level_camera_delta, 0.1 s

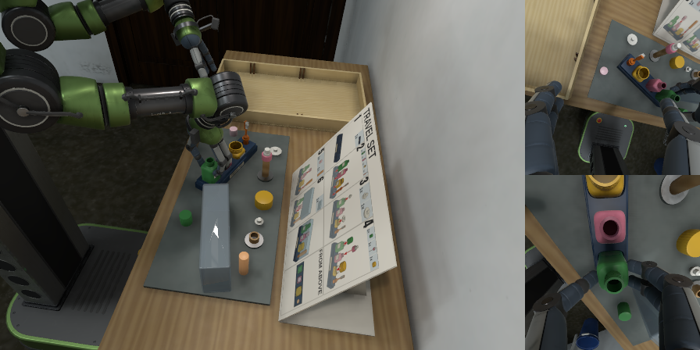R -104 630 639, 5 100 -3, 87 -5 -49, 33, tips 0 -25 145, 12 26 146, -12 25 146. L -124 508 862, 39 91 -17, 9 -22 -97, 126, tips 0 74 146, 12 -73 147, -12 -73 147. Base. Camera 713, 3 72 70, 100 -5 0

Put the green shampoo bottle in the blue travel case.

R500501500500500500485t500508498i500493498m500493498 Lt500497500i500503500m500503500 B500500500
